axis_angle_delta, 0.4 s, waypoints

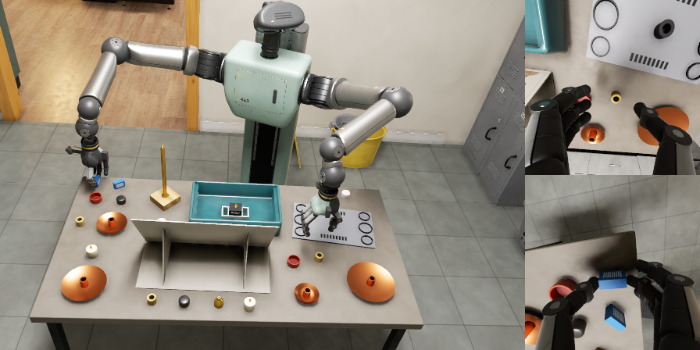R 517 -497 32, 1 0 -100, -97 -25 -1, 37, tips 0 -28 145, 23 40 147, 0 27 147, -23 40 147. L 522 356 123, 0 0 -100, -37 93 0, 63, tips 0 41 145, 23 -40 147, 0 -39 147, -23 -40 147. Base. Camera 1630 401 1245, -74 -17 -65, -30 95 9

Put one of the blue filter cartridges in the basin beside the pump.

right position: 0.5 0.8 3.8; gripper: 2.2; thumb: 0.0 0.3 0.0; index: 0.0 0.0 0.0; middle: 0.0 -0.4 -0.1; ring: 0.0 0.0 0.0
left position: 0.0 0.0 0.0; gripper: 6.3; thumb: 0.0 0.1 0.0; index: 0.0 0.0 0.0; middle: 0.0 0.0 0.0; ring: 0.0 0.0 0.0
base: 0.0 0.0 0.0
